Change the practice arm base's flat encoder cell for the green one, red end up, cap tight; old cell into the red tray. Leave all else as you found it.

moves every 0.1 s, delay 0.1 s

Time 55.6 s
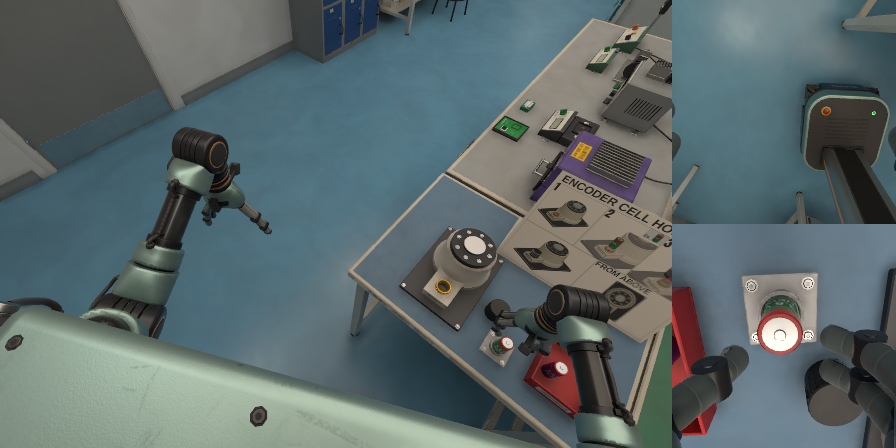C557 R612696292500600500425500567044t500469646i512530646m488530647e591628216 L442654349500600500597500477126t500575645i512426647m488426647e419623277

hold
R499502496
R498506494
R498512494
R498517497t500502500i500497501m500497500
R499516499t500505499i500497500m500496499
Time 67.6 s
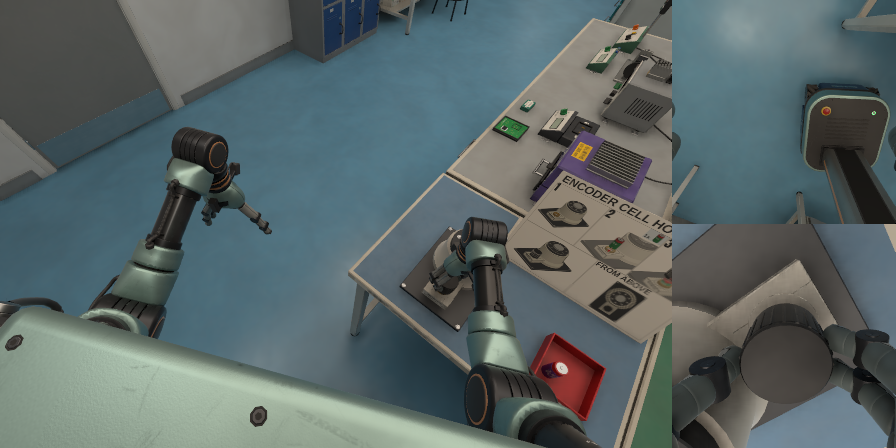C557 R579695329500600499404500471046t500468645i512531646m488532646e563627252 L442654349500600500597500477126t500575645i512426647m488426647e419623277

hold
R501499499
R502500498
R502502498
R501504498
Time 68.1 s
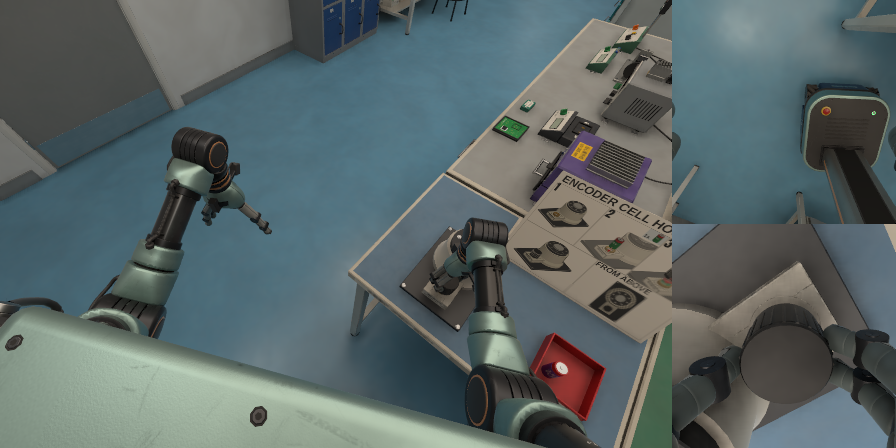C557 R579696329500600499404500471046t500468645i512531646m488532646e563627252 L442654349500600500597500477126t500575645i512426647m488426647e419623277

R500504499
R500504499500503500500
R499504499500524500500t500513497m500490498
R499503499500546500500i500490498
R499501498500559500500
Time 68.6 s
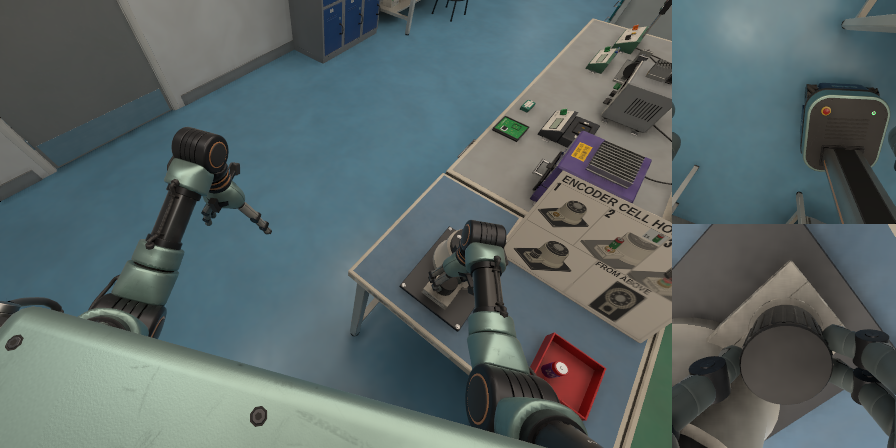C557 R579698329500600499400500503046t500468645i512531646m488532646e563627252 L442654349500600500597500477126t500575645i512426647m488426647e419623277

R499500497500560500500
R499500497500561500500
R499500497500560500500
R499500498500561500500
R499500498500556500500
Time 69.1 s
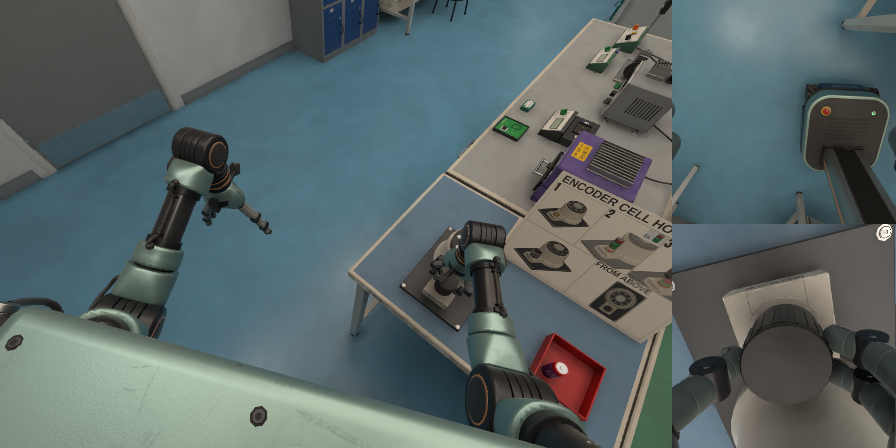C557 R579698329500600500456500590046t500468645i512531646m488532646e563627252 L442654349500600500597500477126t500575645i512426647m488426647e419623277

R499500498500537500500
hold
R500500498500503500500
hold
hold
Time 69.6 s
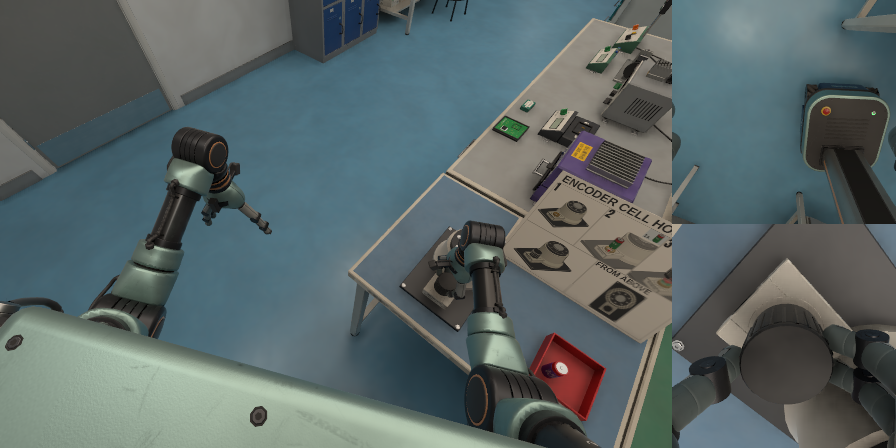C557 R579698329500600500488500599047t500468645i512532647m488533646e563627252 L442654349500600500597500477126t500575645i512426647m488426647e419623277

Rt500510498i500493499m500492499
Rt500503500i500497500m500497500
Rt500499500i500501500m500501500
Rt500498500i500502500m500502500
Rt500497500i500503500m500503500
Rt500497500
Ri500502500m500502500
hold
R500499499500496500500t500499500
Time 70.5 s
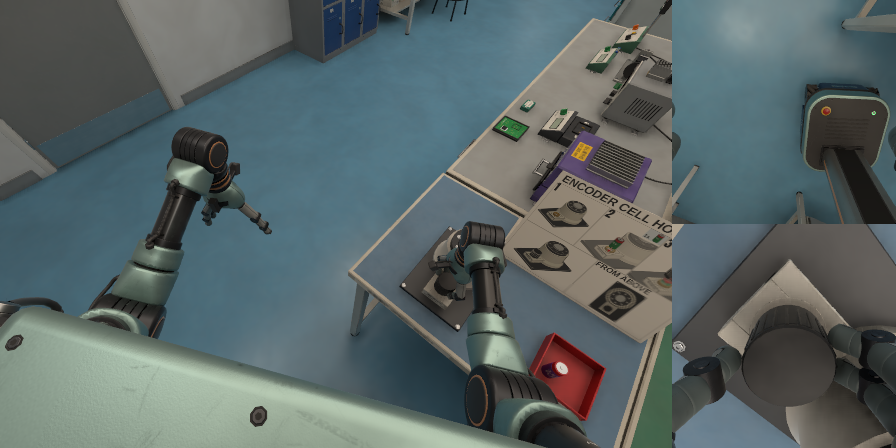C557 R579698329500600500488500599054t500464645i512535647m488536646e563627252 L442654349500600500597500477126t500575645i512426647m488426647e419623277

R501498500500475500500t500499500m500499500
R502497501500453500500t500499500m500499500
R502497500500442500500t500499500m500500501
R501499499500440500500m500501500
R500499499500440500500
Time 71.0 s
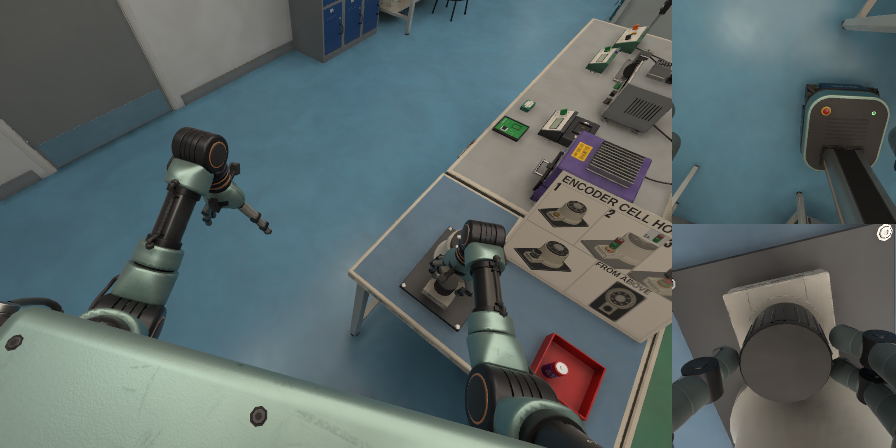C557 R579698329500600499422500563056t500463645i512536646m488536647e563627252 L442654349500600500597500477126t500575645i512426647m488426647e419623277

R500499499500439501500t500504500i500496500m500496500
R500499499500439501500t500505500i500495500m500495500
R500499499500447500500t500505500i500495500m500495500
R500499499500487500500t500502500i500499500m500498500
R500499499500531500500t500511497i500492498m500492498
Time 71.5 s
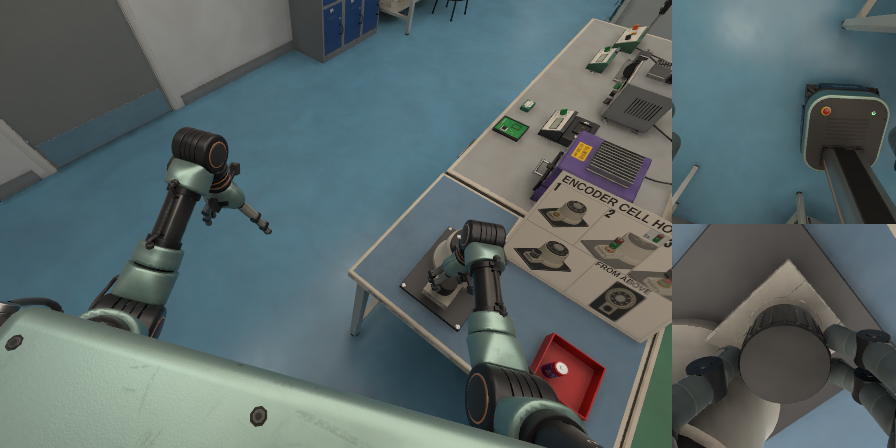C557 R579698330500600499401500485049t500466646i512532647m488533647e563627253 L442654349500600500597500477126t500575645i512426647m488426647e419623277

R500500499500555500500t500521494i500486496m500486496
R500500499500559500500t500521494i500485496m500485496
R500499499500560499500i500485497m500485497
R500499499500560499500t500518496i500487498m500487498
R500499499501560500500t500508498i500494499m500494499
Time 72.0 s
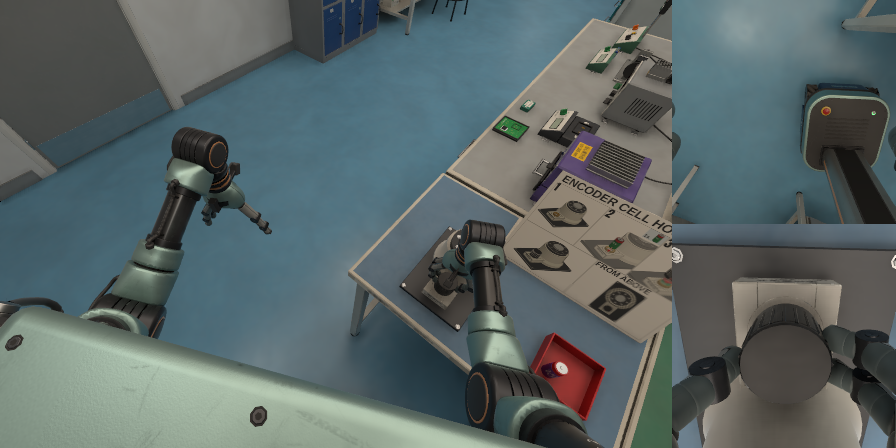C557 R579698330500600499436501577045t500468645i512530646m488531646e563627253 L442654349500600500597500477126t500575645i512426647m488426647e419623277

R500499499501558500500t500499500i500501500m500501500
R501499499500529500500t500498500i500502500m500502500
R501499499500484500500t500497500i500503500m500503500
R501499499500452500500
R500499498500442500500t500498500i500502500m500502500
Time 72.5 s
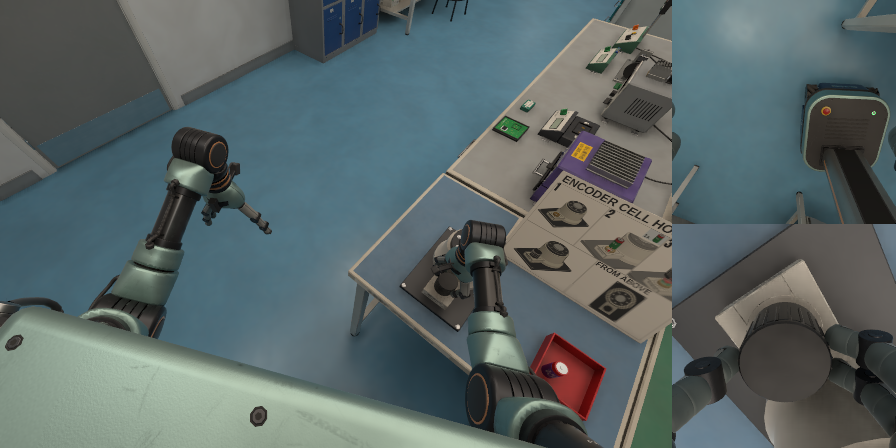C557 R579698330500600500450500586052t500465645i512534646m488534646e563627252 L442654349500600500597500477126t500575645i512426647m488426647e419623277

R500499498500440500500t500499500
R500499499500442500500t500499500i500502500m500501500
R500499499500441500500t500505500i500496500m500496500
R500499499500441500500
R500500499500456500500m500496500
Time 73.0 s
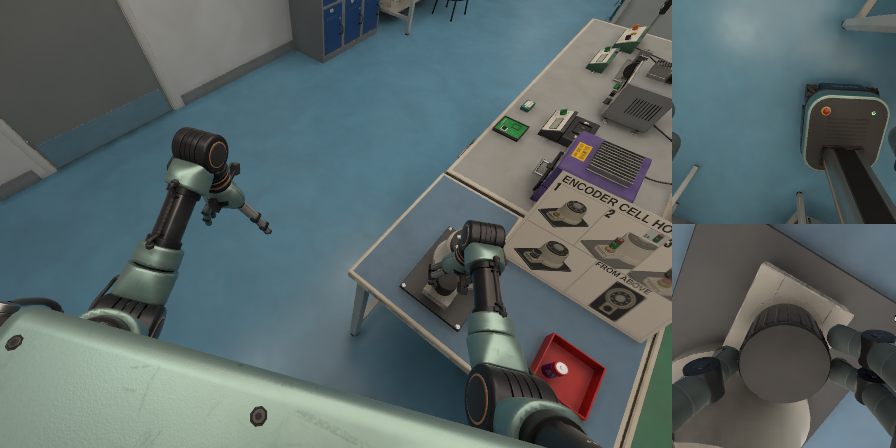C557 R579698329500600500400500508050t500466645i512533646m488533646e563627252 L442654349500600500597500477126t500575645i512426647m488426647e419623277

R500499499500497500500t500507499i500496500m500495500
R500499499500538500500t500518496i500488498m500488498
R500500499500556500500t500526491i500482495m500481495
R500499500500558500500t500522493i500485496m500483496
R500499500500560500500t500520494
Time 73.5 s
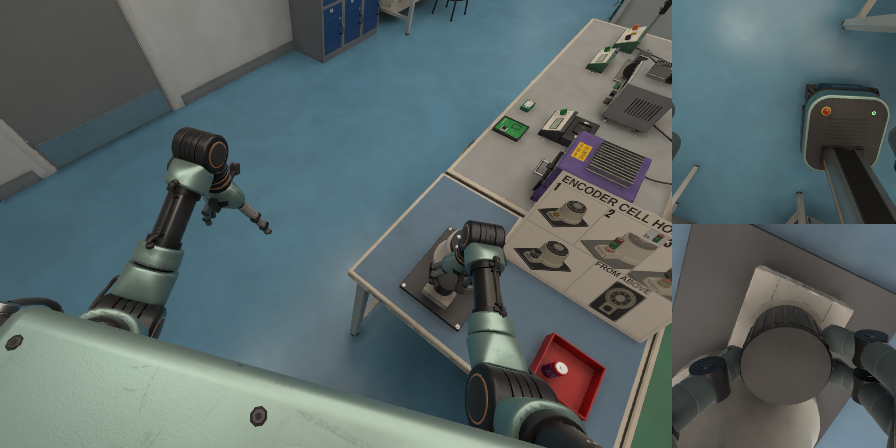C557 R579698329500600499412500547045t500469645i512530646m488532646e563627253 L442654349500600500597500477126t500575645i512426647m488426647e419623277

R500499500500559500500t500515497i500489498m500487498
R501499500500559499500t500506499i500496499m500495499
R501499499500556499500t500499500i500501500m500501500
R502499499500521499500t500499500i500502500m500502500
R502499499500477500500t500498500i500503500m500503500
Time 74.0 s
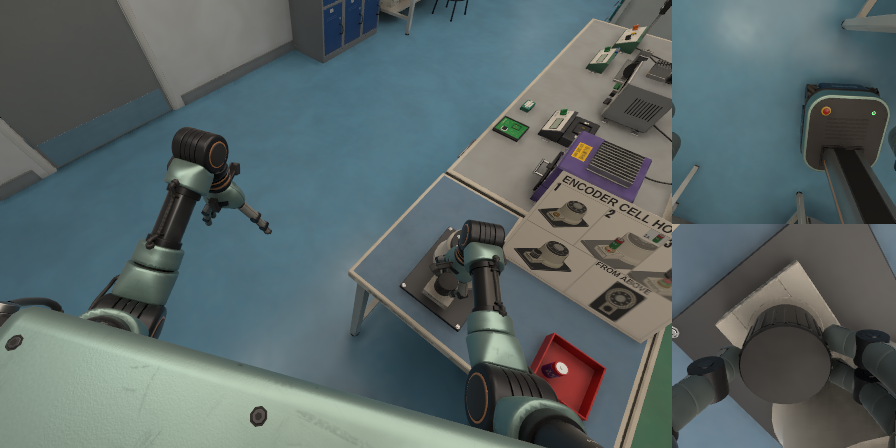C557 R579698329500600499478501598049t500466645i512532646m488533646e563627253 L442654349500600500597500477126t500575645i512426647m488426647e419623277

R501499499500449501500t500498500i500503500m500503500
R500500498500441501500m500502500
R500500498500440500500
R500499498501440500500t500499500i500501500
R500499499500440501500t500505500i500495500m500495500
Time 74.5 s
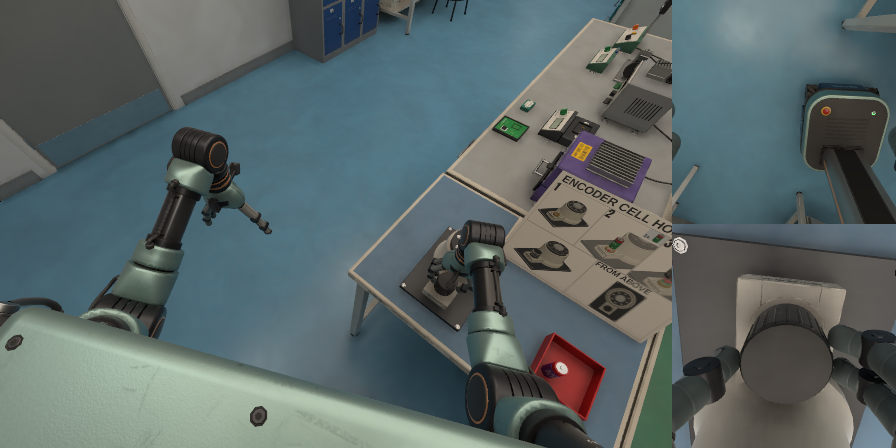C557 R579698329500600500407500536054t500464645i512535646m488536646e563627252 L442654349500600500597500477126t500575645i512426647m488426647e419623277

R500499499500440500500t500505500
R500499500500452500500t500501500m500495500
R500499499500473500500t500505499
R500499499t500514496i500492498m500492498
Rt500522494i500486497m500486497
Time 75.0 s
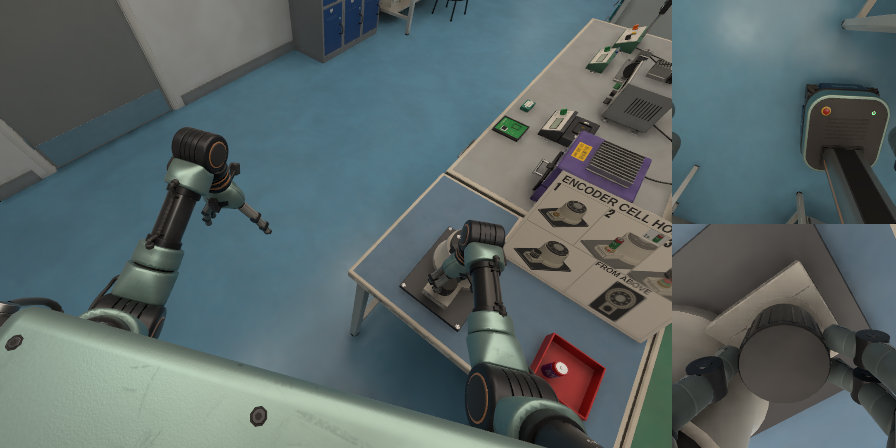C557 R579698330500600499405500470047t500467645i512531646m488532646e563627252 L442654349500600500597500477126t500575645i512426647m488426647e419623277

Rt500520495
R500499498500511500500m500486497
R499499499500533500500t500517496i500488498m500487498
R499499499500550500500t500516496i500489498m500488498
R500499499501557500500t500515496m500489498
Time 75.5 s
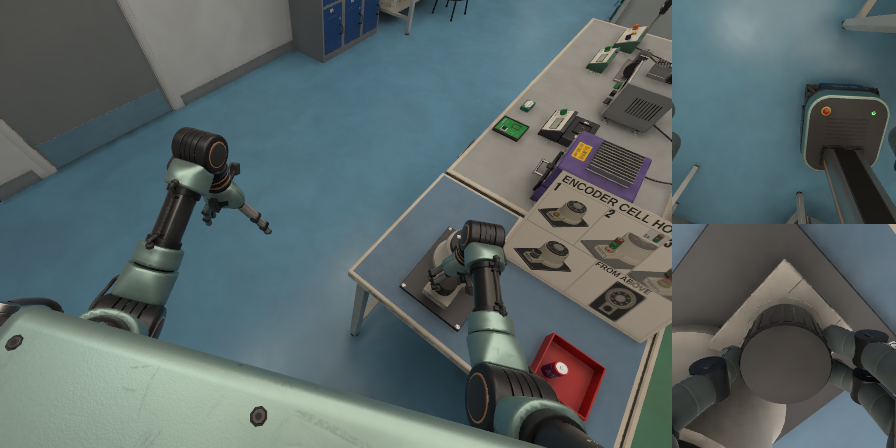C557 R579698329500600499400500510046t500468645i512530646m488531646e563627253 L442654349500600500597500477126t500575645i512426647m488426647e419623277

R500499499501560500500t500514497i500491498m500490498
R500499499500559500500
R500499499500559500500t500509498i500494499m500493499
R501499499500560499500t500503500i500498500m500498500
R501499499500553499500t500499500i500501500m500501500
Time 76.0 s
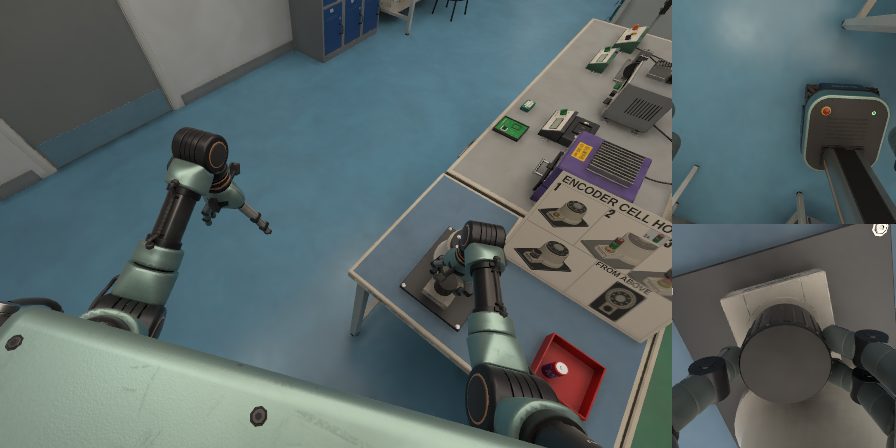C557 R579698329500600500461500592047t500468645i512531646m488532647e563627252 L442654349500600500597500477126t500575645i512426647m488426647e419623277

R501499499500512500500t500498500i500502500m500502500
R501500499500468500500t500497500i500503500m500503500
R501500499500446501500t500497500i500503500m500503500
R500499499500441501500
R500499499500441500500i500502500
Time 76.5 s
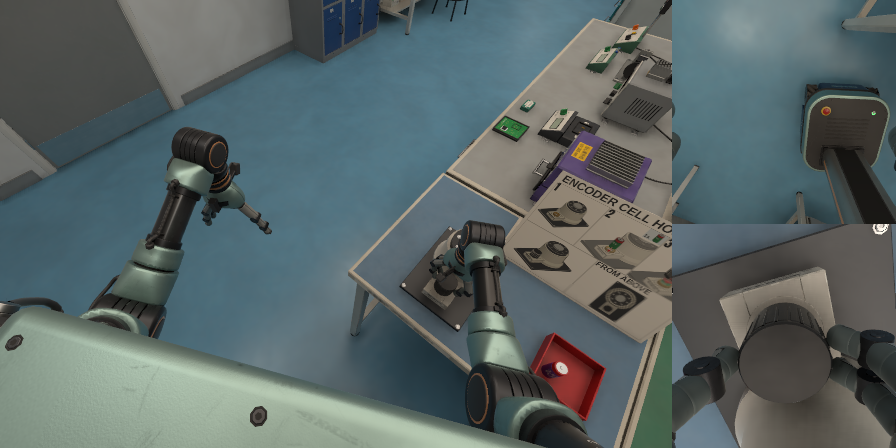C557 R579698330500600500426500567054t500464645i512535646m488535647e563627253 L442654349500600500597500477126t500575645i512426647m488426647e419623277

R500499499500441500500t500502500i500499500m500498500
R500499499500441500500t500505500i500495500m500495500
R500499499500441500500
R500499498500470500500t500501500i500499500m500499500
R500499498500516500500t500512497i500493498m500492498
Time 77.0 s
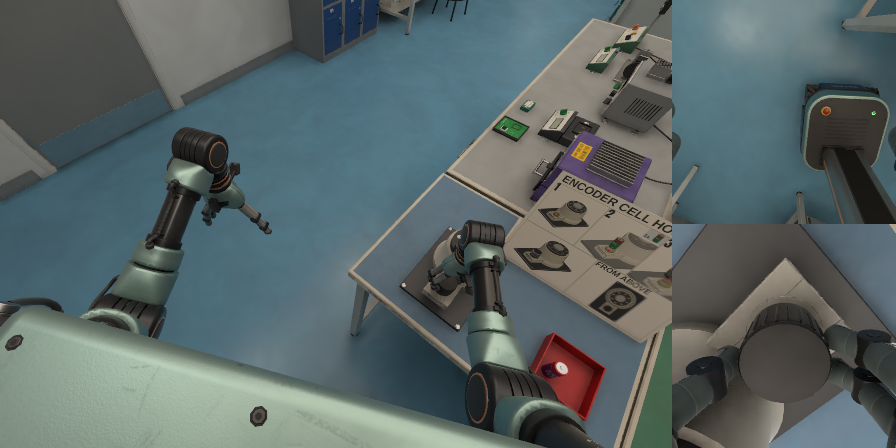C557 R579698330500600500402500482049t500466646i512532646m488532647e563627253 L442654349500600500597500477126t500575645i512426647m488426647e419623277

R500499499500548500500t500522494i500486497m500485497
R500499499500558500500t500523493i500484496m500483496
R500499499500559500500t500521494
R500499499500559500500t500519495i500486497m500485497
R500499499500559499500t500511498i500492499m500491499
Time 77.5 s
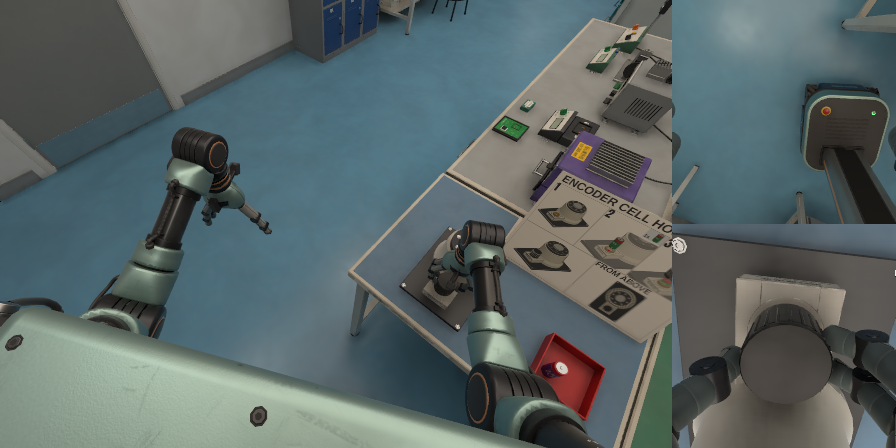C557 R579698329500600499429500570045t500468645i512531646m488531646e563627253 L442654349500600500597500477126t500575645i512426647m488426647e419623277

R500499499500560499500t500502500i500499500m500498500
R501499499501546500500t500499500i500501500m500501500
R501499499500503500500t500498500i500502500m500502500
R501499499500463500500t500497500i500504500m500504500
R500499499500444500500
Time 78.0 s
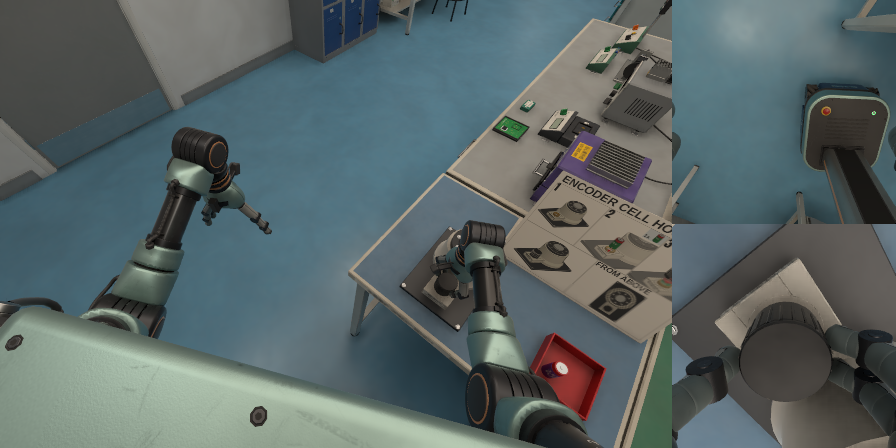C557 R579698330500600499456501590051t500465645i512533646m488534647e563627253 L442654349500600500597500477126t500575645i512426647m488426647e419623277

R500500499500442500500i500502500m500502500
R500499499500441500500t500499500
R500499499500440501500t500503500i500497501m500497500
R500499498500440501500t500505500i500496501m500495500
R501499499500444500500i500495500m500495500
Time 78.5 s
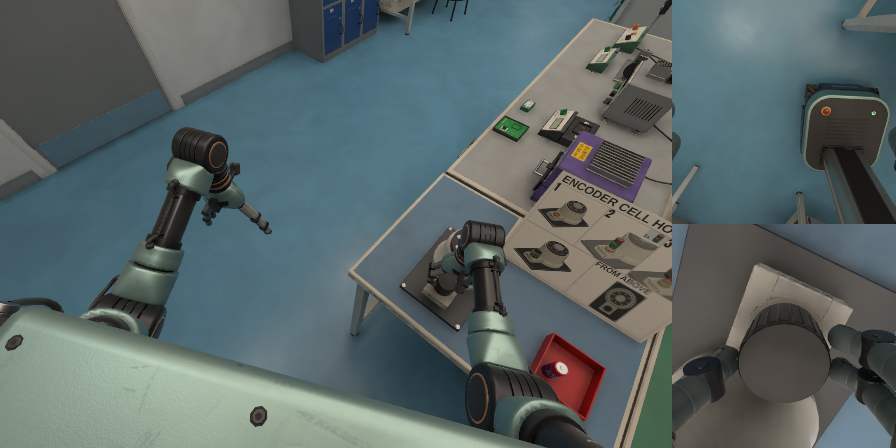C557 R579698330500600500400500506050t500466646i512533647m488533647e563627253 L442654349500600500597500477126t500575645i512426647m488426647e419623277

R500499499500479500500t500505499m500497499
R500499499500525500500t500513497i500492498m500491498
R500499499500551500500t500519495i500487497m500486497
R500499500500558500500t500518495
R500499500500560499500t500518495i500486497m500485497
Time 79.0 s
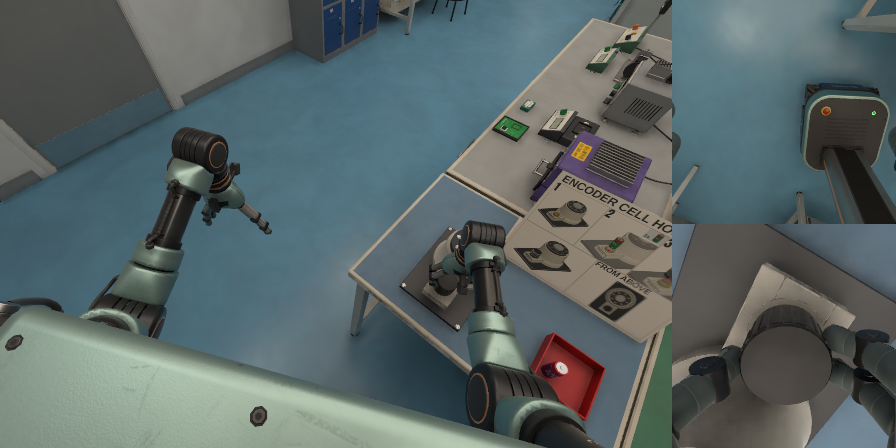C557 R579698329500600499408500539046t500468645i512531646m488532646e563627253 L442654349500600500597500477126t500575645i512426647m488426647e419623277

R500499500500560499500t500517496i500487498m500486498
R500499500501559499500t500508498i500494499m500493499
R501499500501560500500t500501500i500501500m500501500
R501499499500537500500t500499500i500502500m500502500
R502499499500494500500t500498500i500503500m500503500
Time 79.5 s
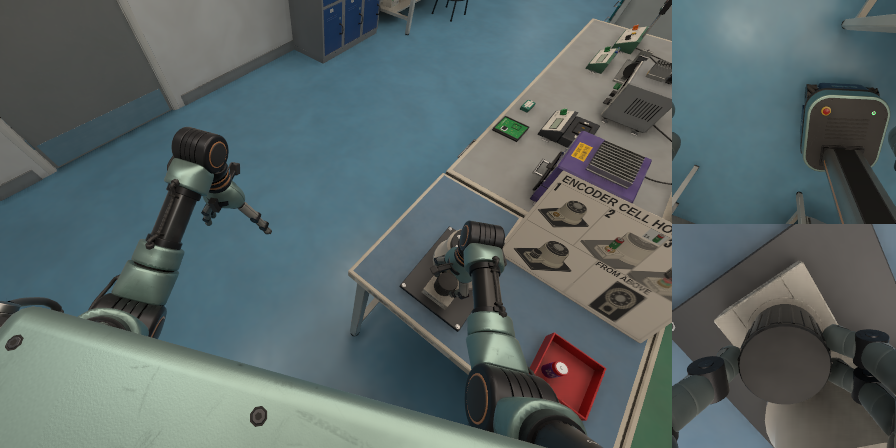C557 R579698330500600500479500598049t500466646i512532646m488533647e563627253 L442654349500600500597500477126t500575645i512426647m488426647e419623277

R501499499500457500500t500497500i500504500m500503500
R500499499500443500500i500503500
R500499498500441500500t500498500
R500499498500441500500
R500500498500440500500t500505500i500495500m500495500
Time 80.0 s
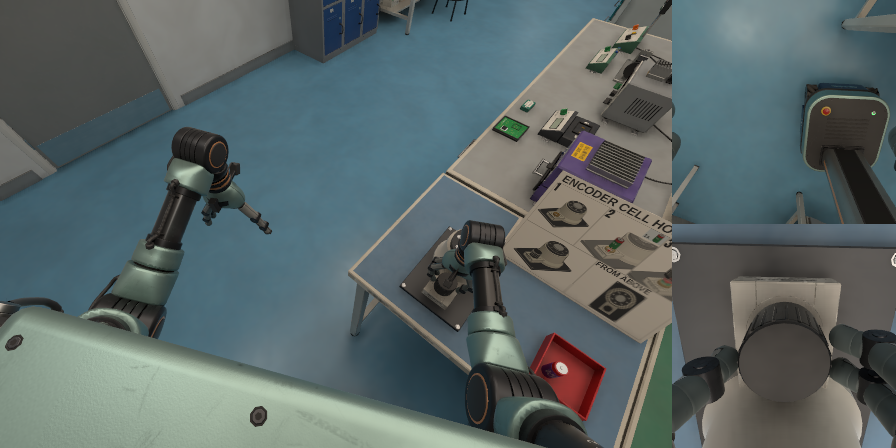C557 R579698329500600500410500543055t500463645i512536646m488536646e563627252 L442654349500600500597500477126t500575645i512426647m488426647e419623277

R500499499500440500500t500505500
R500499499500444500500t500505500i500495500m500495500
R500499499500465500500t500505499
Rt500514496i500491498m500491498
Rt500522493i500485496m500484496
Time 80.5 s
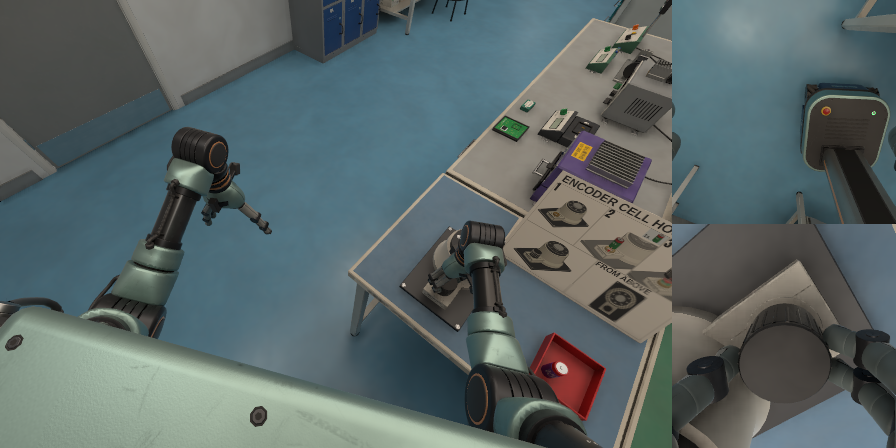C557 R579698329500600500405500470047t500467645i512531646m488532647e563627252 L442654349500600500597500477126t500575645i512426647m488426647e419623277

Rt500520495i500486497m500486497
R500499499500504500500t500519495m500486497
R500499499500523500500t500517496i500488498m500487498
R499499499500545500500t500515497i500489498m500488498
R500499499500557500500i500490498m500489498
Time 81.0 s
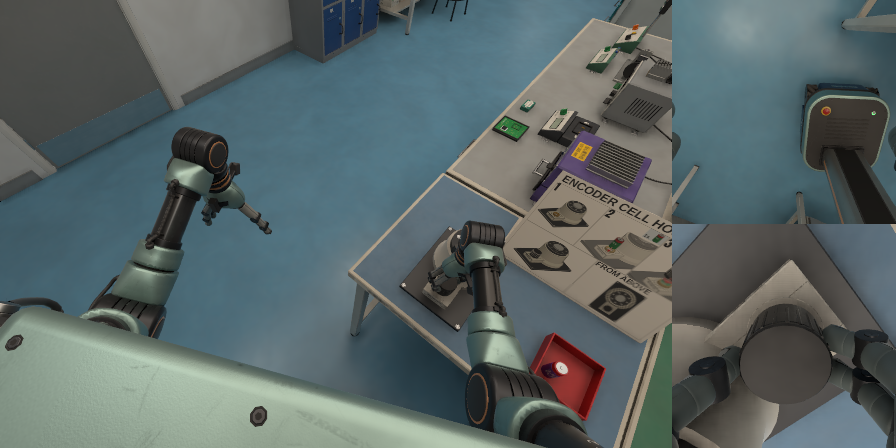C557 R579698330500600500400500502046t500468645i512530646m488531646e563627253 L442654349500600500597500477126t500575645i512426647m488426647e419623277

R500499500500559500500t500514497i500491498m500490498
R500499500500560500500t500513497
R500499500500559500500t500511498i500492499m500492499
R500499500501560499500t500505499i500497499m500496499
R501499499500559499500t500500499i500501500m500501500
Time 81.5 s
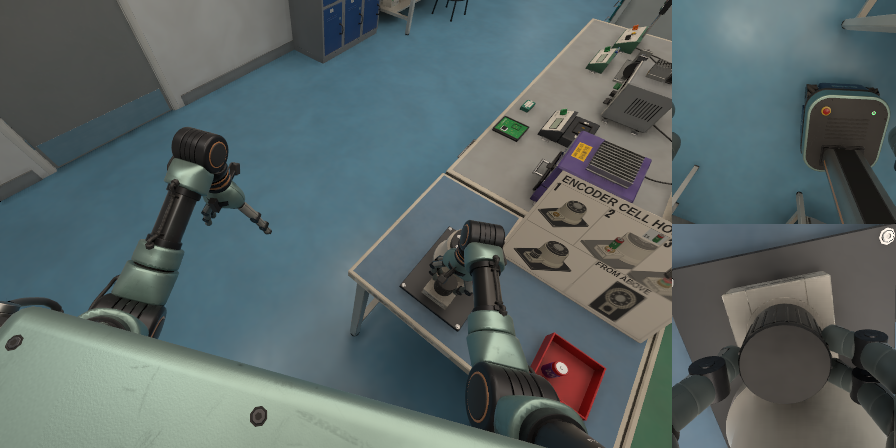C557 R579698330500600499453500588046t500467645i512531646m488531646e563627253 L442654349500600500597500477126t500575645i512426647m488426647e419623277

R501499499500531500500t500499500i500502500m500502500
R501499499500484500500t500498500i500503500m500503500
R501499499500452500500t500497500i500504500m500504500
R500499499500442501500i500503500m500503500
R500499499500440501500
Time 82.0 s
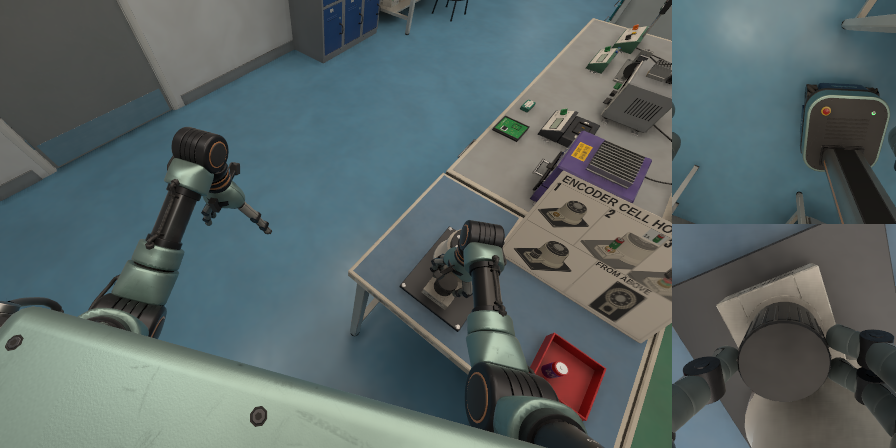C557 R579698330500600499433500574054t500464645i512535646m488535646e563626253 L442654349500600500597500477126t500575645i512426647m488426647e419623277

R500500499500440500500t500499500
R500500499500440500500t500505500i500495500m500495500
R500499498500441500500
R501498498500455501500t500505500m500495500
R500499499500498500500
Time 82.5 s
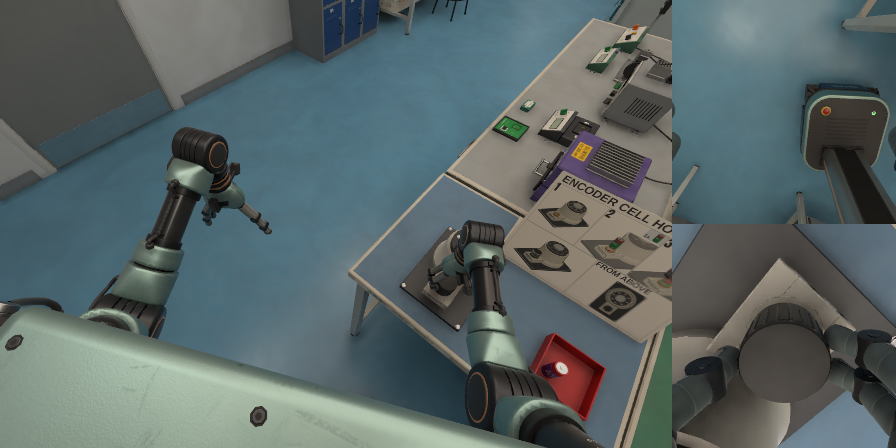C557 R579698330500600499401500483049t500466645i512532646m488532647e563627253 L442654349500600500597500477126t500575645i512426647m488426647e419623277

R500500499500537500500t500513497i500491498m500491498
R500499499501557500500t500521494i500485496m500484496
R500499499500560500500t500520494i500486497m500486497
R500499499500560500500i500485497m500485497
R500499500500560500500t500515497i500489498m500488498
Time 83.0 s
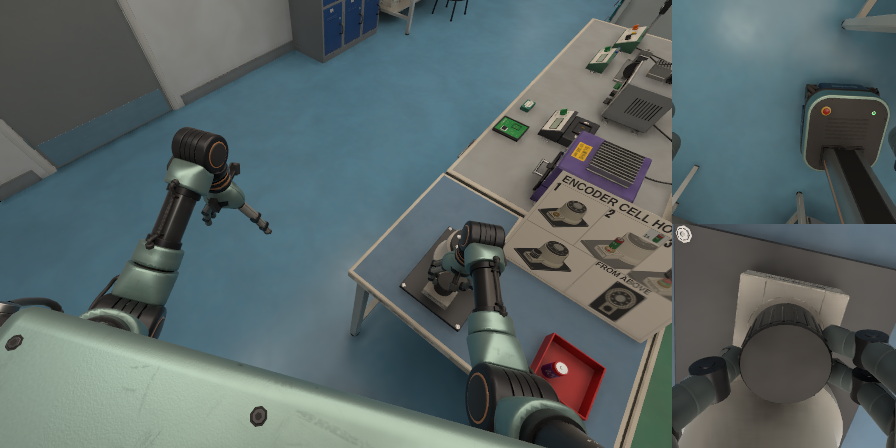C557 R579699330500600499424500565045t500468645i512530646m488531646e563627253 L442654349500600500597500477126t500575645i512426647m488426647e419623277

R500499500500559499500t500506499i500496499m500496499
R500499499500557499500t500499500i500501500m500501500
R501499499500520500500t500498500i500502500m500502500
R501499499500475500500t500497500i500503500m500503500
R501499499500449500500i500503500m500503500
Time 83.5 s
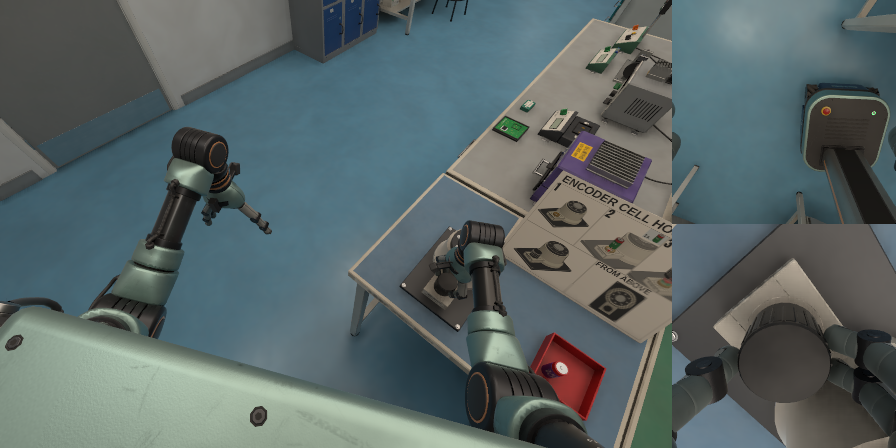C557 R579698330500600499472501596050t500465645i512532646m488533646e563627253 L442654349500600500597500477126t500575645i512426647m488426647e419623277

R500499499500442501500m500503500
R500499498500441501500t500499500i500502500
R500499498500441500500t500499500
R500500499500441500500t500505500i500496500m500495500
R500500499500441500500t500505500m500495500
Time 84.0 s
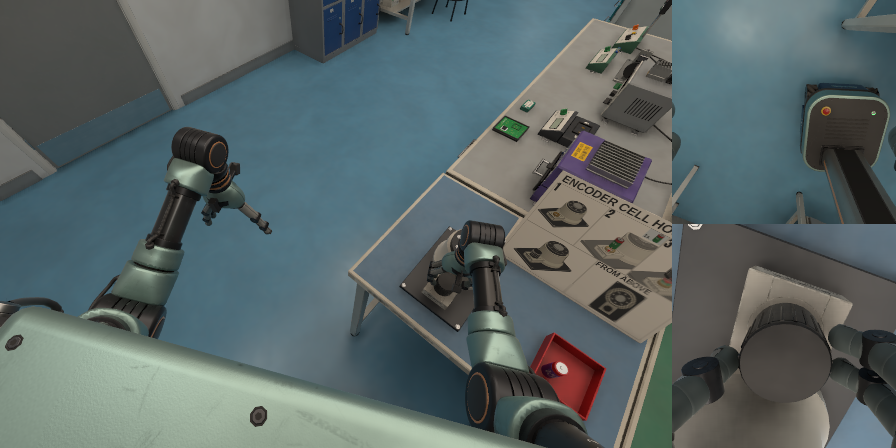C557 R579699330500600499401500514053t500464645i512534646m488535646e563627253 L442654349500600500597500477126t500575645i512426647m488426647e419623277

R500499499500463500500
R500499499500507500500t500506499i500497500m500497500
R500499499500543500500t500516496i500490498m500490498
R500499499501558500500t500524492i500483496m500483496
R500499499501558500500t500521493i500485496m500484496
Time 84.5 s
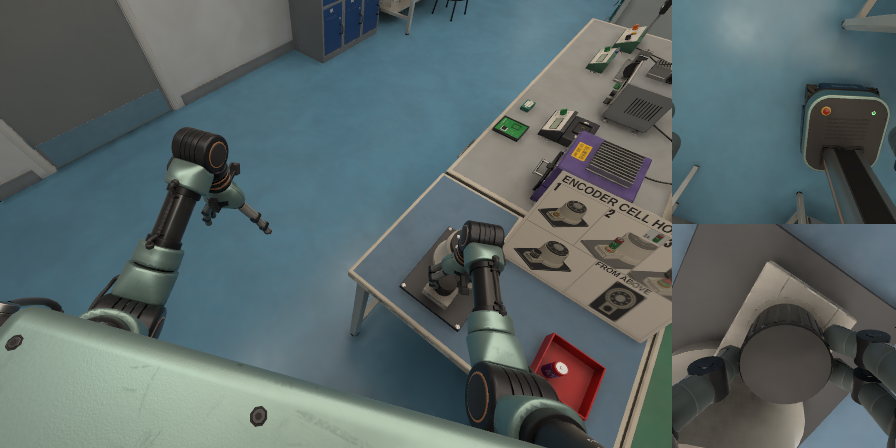C557 R579699329500600499405500532046t500468645i512531646m488532646e563627253 L442654349500600500597500477126t500575645i512426647m488426647e419623277

R500498500500559500500t500521494i500484497m500483496
R500498500500560500500t500514497i500489498m500488498
R500498500500559499500t500504500i500497500m500497500
R501499500500551499500t500499500i500501500m500501500
R501499499500512500500t500498500i500502500m500502500
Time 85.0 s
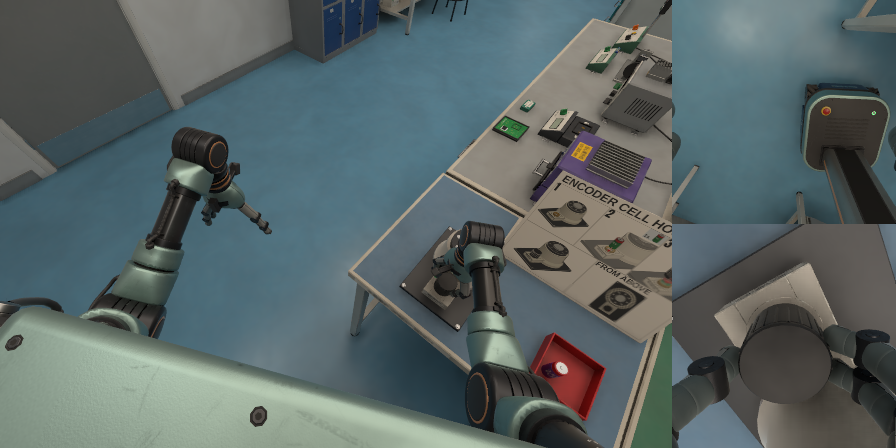C557 R579699330500600499471501596048t500467646i512531646m488532647e563627253 L442654349500600500597500477126t500575645i512426647m488426647e419623277

R501499499500468500500t500498500i500504500m500504500
R500499499500446500500
R500499499500442501500i500502500m500502500
R500499498500440501500t500499499
R500499498500441500500t500502500i500499500m500498500
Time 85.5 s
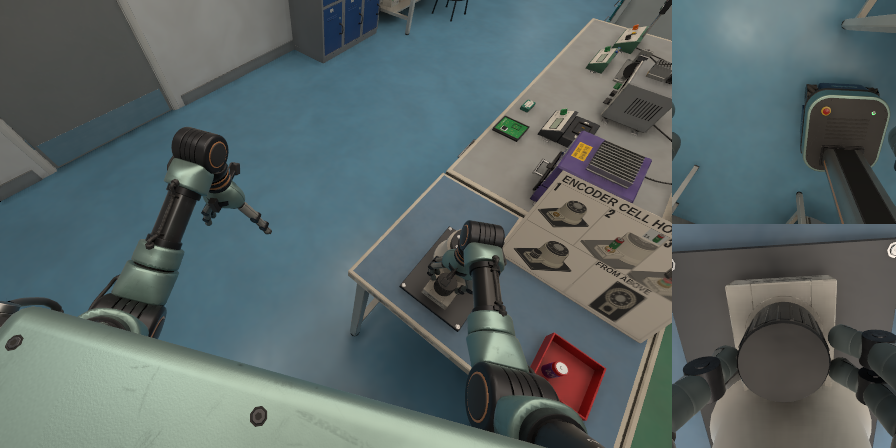C557 R579699330500600500413500550054t500464645i512535646m488536647e563627253 L442654349500600500597500477126t500575645i512426647m488426647e419623277

R500500499500441500500t500505500i500495500m500495500
R500500499500441500500
R500499499500455500500t500501500i500500501m500499500
R500499499500479500500t500507498i500496499m500495499
R500499499500494500500t500516496i500489498m500489498
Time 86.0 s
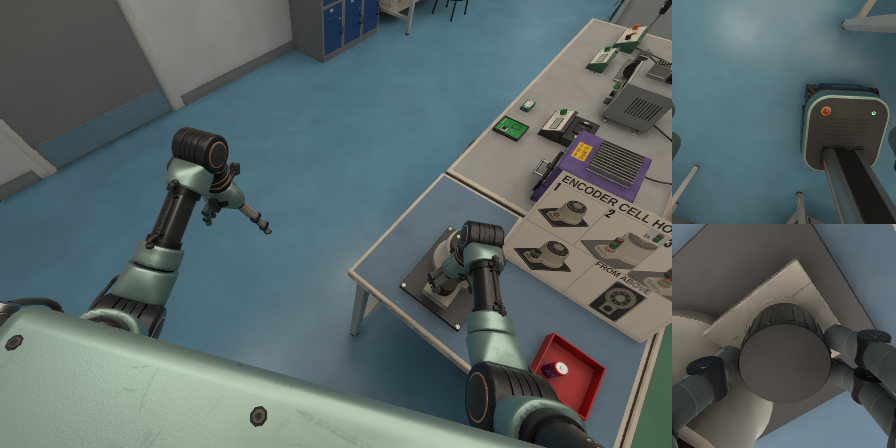C557 R579699330500600499404500471049t500467645i512532647m488532647e563627253 L442654349500600500597500477126t500575645i512426647m488426647e419623277

Rt500521494i500485497m500485497
Rt500519495i500487497m500487497
R500498499500515500500t500519495i500486497m500485497
R500499499500538500500t500517495i500488497m500487497
R500499499501554500500t500516497i500489498m500488498
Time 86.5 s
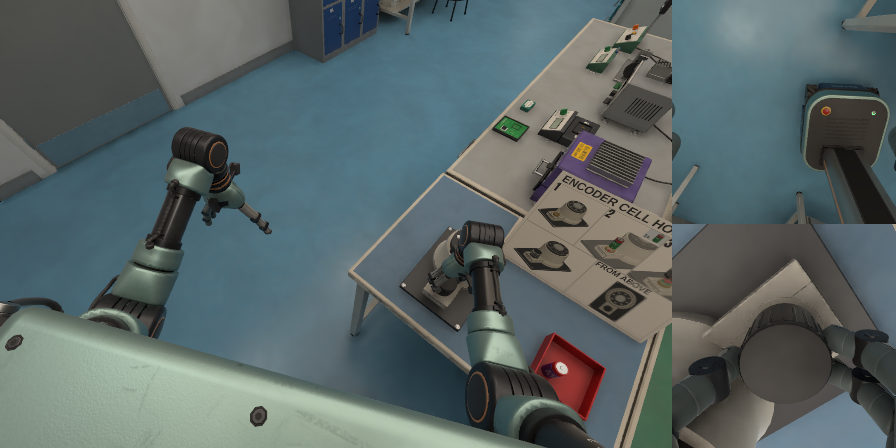C557 R579699330500600499400500494046t500468645i512531646m488531646e563626253 L442654349500600500597500477126t500575645i512426647m488426647e419623277

R500498499501559500500t500515497i500490498m500489498
R500499499500560500500t500514497i500491498m500490498
R500499499500559500500t500513497
R500499500500560500500t500508498i500495499m500494499
R500499500500558500500t500501500i500499500m500499500
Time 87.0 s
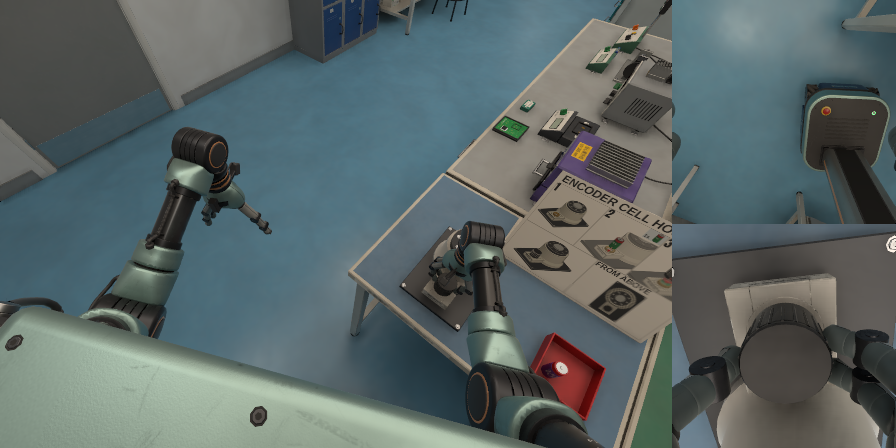C557 R579699330500600500446500584046t500468645i512531646m488531646e563627253 L442654349500600500597500477126t500575645i512426647m488426647e419623277

R500499499500545500500t500499500i500501500m500501500
R500499499500503500500t500498500i500503500m500503500
R500499499500463500500t500497500i500504500m500504500
R501499499500444500500
R501499499500441500500
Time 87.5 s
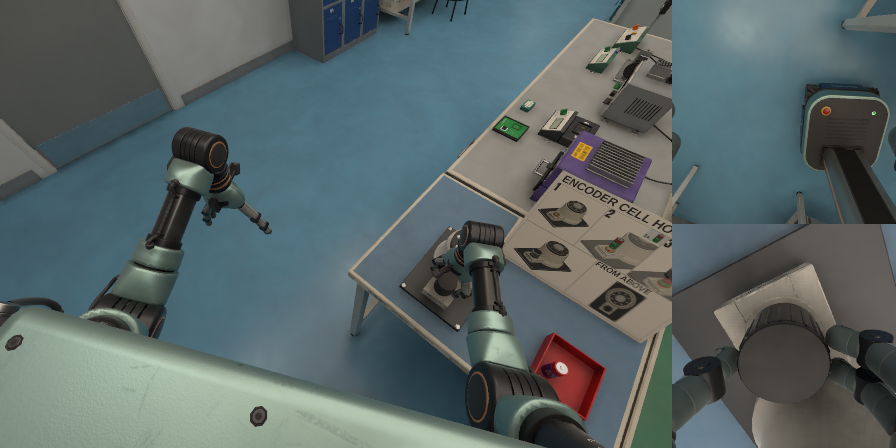C557 R579699330500600499439500579054t500464646i512534646m488535647e563626253 L442654349500600500597500477126t500575645i512426647m488426647e419623277

R501499499500441500500t500499500
R500499499500441500500t500504500i500497500m500497500
R500499499500440501500t500505500i500495500m500495500
R500499498500443501500t500505500m500495500
R500499499500480500500t500505499
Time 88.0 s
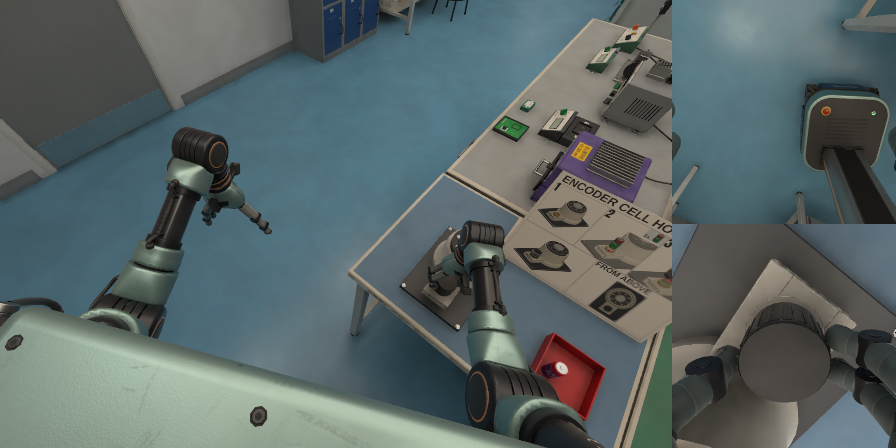C557 R579699330500600499400500495050t500466646i512533646m488533647e563626253 L442654349500600500597500477126t500575645i512426647m488426647e419623277

R500499499500524500500t500513497i500491498m500492498
R500499499500552500500t500520495i500486497m500486497
R500499499500558500500t500517495i500488497m500488497
R500499499500559499500t500518495i500487497m500487497
R500499499500560499500t500515496i500488498m500488498
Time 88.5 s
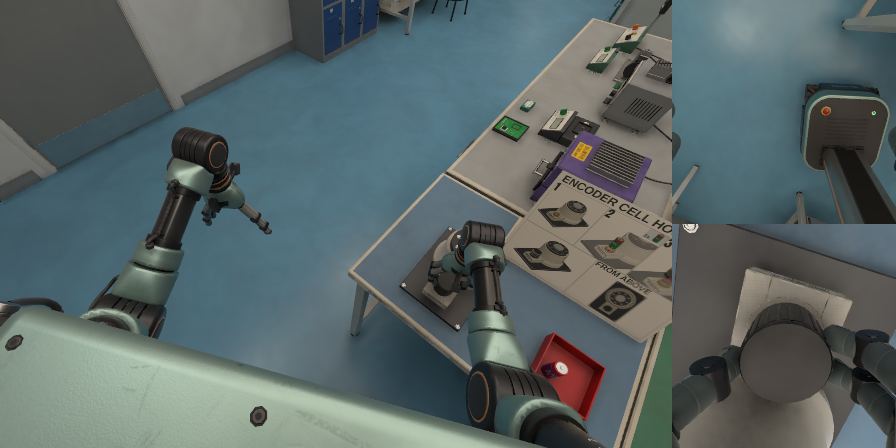C557 R579699330500600499418500558045t500468645i512531646m488531646e563626253 L442654349500600500597500477126t500575645i512426647m488426647e419623277

R500499499501559499500t500508498i500494499m500494499
R500499499501560500500t500499500i500500501m500500501
R500499500500539500500t500499500i500502500m500502500
R500499499500493500500t500498500i500503500m500503500
R500499499500457500500t500497500i500504500m500504500
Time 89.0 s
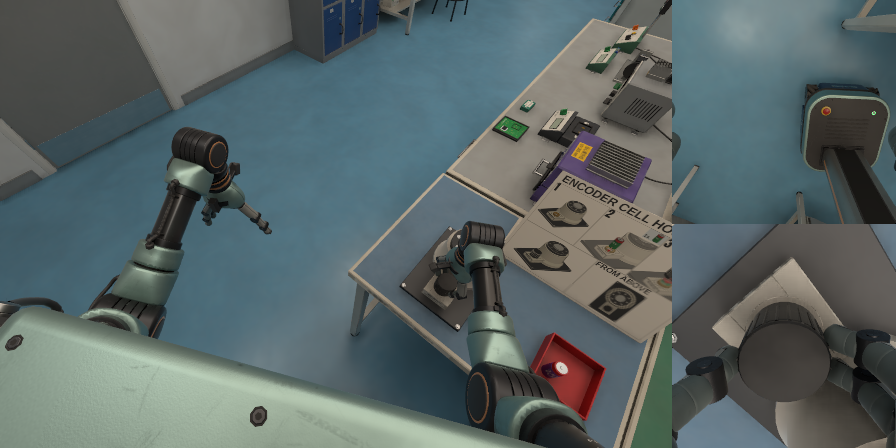C557 R579699330500600500471500596050t500465645i512533647m488533647e563627253 L442654349500600500597500477126t500575645i512426647m488426647e419623277

R500499499500442500500i500503500m500503500
R501499499500440500500
R500500498500441500500t500499500
R501500498500440500500t500505500i500495500m500495500
R500499499500441500500
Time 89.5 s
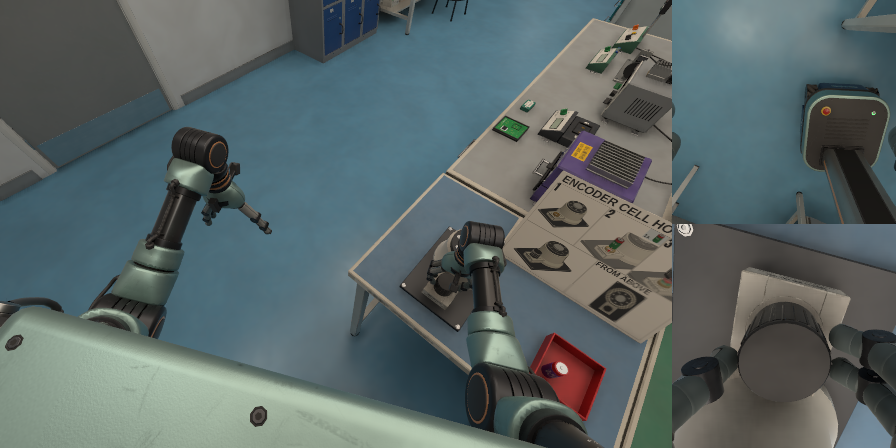C557 R579699330500600500403500523054t500464645i512535647m488535647e563627252 L442654349500600500597500477126t500575645i512426647m488426647e419623277

R500499499500448500500t500505500i500495500m500495500
R500499499500487500500t500507499i500496499m500495499
R500499499500528500500t500516496i500489498m500489498
R500499499500552500500t500522493i500485496m500484496
R500499499500555500500t500519495i500487497m500486497
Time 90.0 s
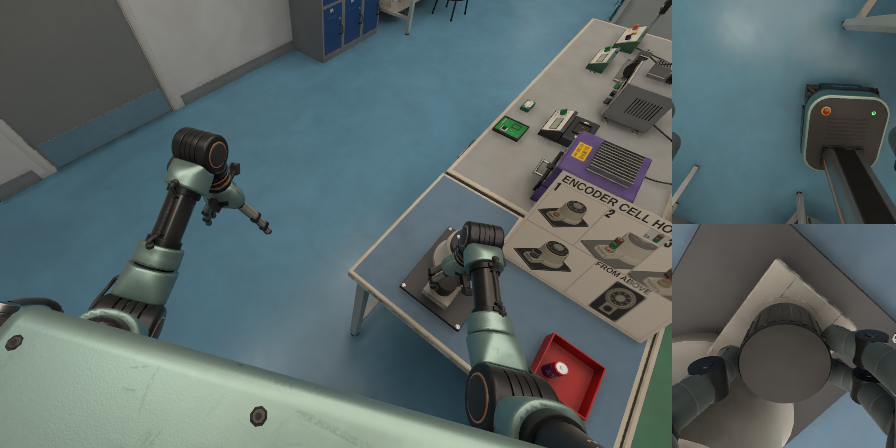C557 R579699330500600500402500521046t500468645i512531646m488531647e563627253 L442654349500600500597500477126t500575645i512426647m488426647e419623277

R500499499500555500500i500487497m500486497
R500499499500555500500t500513497i500491498m500490498
R500499499500556500500t500504499i500497499m500497499
R500499499500549500500t500499500i500501500m500501500
R500499499500511500500t500498500i500502500m500502500
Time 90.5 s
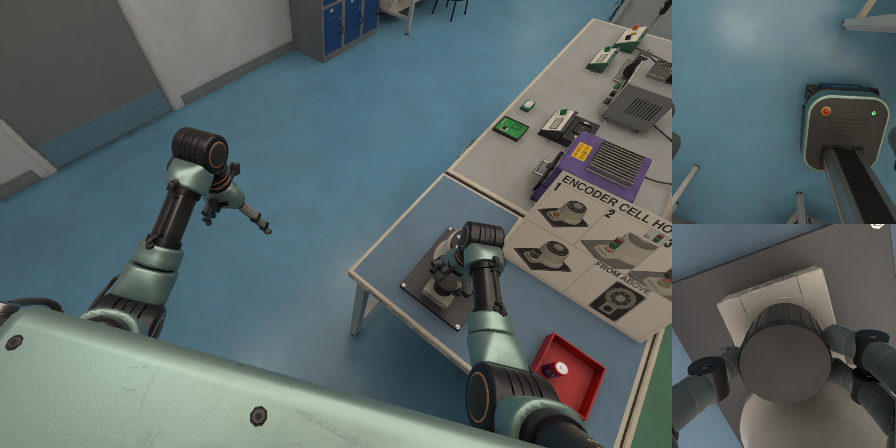C557 R579699330500600500460500592048t500467645i512532646m488532646e563627253 L442654349500600500597500477126t500575645i512426647m488426647e419623277

R500499499500471500500t500497500i500503500m500503500
R500499499500449500500i500503500m500503500
R500499499500444500500t500498500
R501499499500444500500i500502500m500502500
R501499499500445500500t500504500i500496500m500496500
